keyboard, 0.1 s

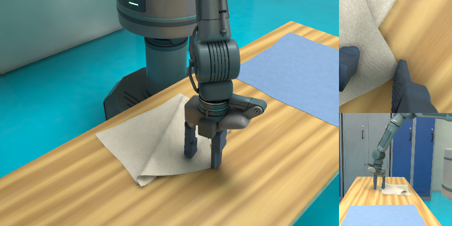R 98 572 548, 6 100 -4, 86 -7 -51, 47. Camera 585, 0 62 78, 100 0 0

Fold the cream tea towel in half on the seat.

> a4 w3 x6
